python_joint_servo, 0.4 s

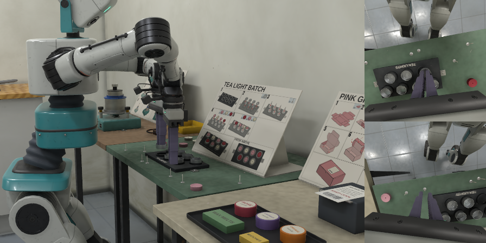R joints 114 40 -124 122 -83 65 -104, 369 -164 854, 0 1 -100, 0 100 1, 17. L joints 85 28 -90 116 -95 90 -77, 361 69 856, -1 1 -100, -26 96 1, 6. Torso joints 320. Base. Camera 146 -1644 1242, 17 97 -18, 99 -17 -1
right.servo_j([1.990, 0.690, -2.163, 2.134, -1.450, 1.135, -1.817])
right.gripper.move(0.017)
left.servo_j([1.483, 0.482, -1.578, 2.018, -1.656, 1.567, -1.338])
left.gripper.move(0.006)
torso.move(0.320)
base.move(0.000, 0.000, 0.000)

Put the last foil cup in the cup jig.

right.servo_j([1.972, 0.691, -2.176, 2.134, -1.474, 1.126, -1.812])
left.servo_j([1.480, 0.459, -1.577, 1.997, -1.664, 1.561, -1.337])
left.gripper.move(0.009)
